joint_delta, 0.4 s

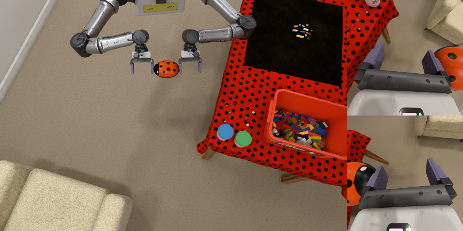R joints 85 40 -72 127 45 -102 -99, 525 -153 948, 76 -9 -64, -12 -99 0, 91. L joints 91 36 -79 120 -133 88 76, 552 98 948, 77 -7 -64, -9 -100 0, 91. Torso joints 295. Base. Camera 1195 -129 2187, -31 8 -95, 14 99 4

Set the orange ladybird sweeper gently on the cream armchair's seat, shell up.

R500492500500499500506503 L500491500500501501505503 B514494477
